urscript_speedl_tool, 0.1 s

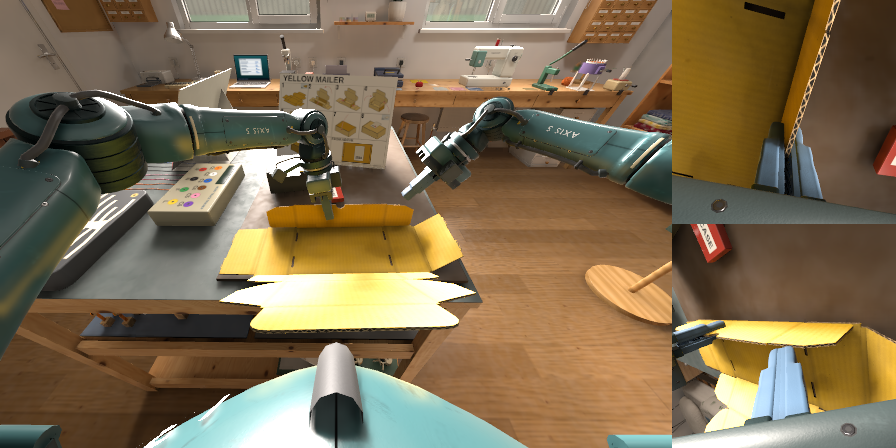R 170 299 441, -62 79 -1, 79 62 2, 0. L -17 353 434, 18 98 -5, -2 5 100, 3. Base. Head 0 42. Camera 408, 0 67 75, 100 0 0

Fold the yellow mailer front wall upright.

speedl(in_tool([0.026, 0.023, -0.011, 0.00, 0.00, 0.00]), a=5) # right
rq_move(254) # right
speedl(in_tool([0.000, 0.000, 0.000, 0.00, 0.00, 0.00]), a=5) # left
rq_move(255) # left
set_base([0.000, 0.000, 0.00])
set_head([0.00, 0.00])
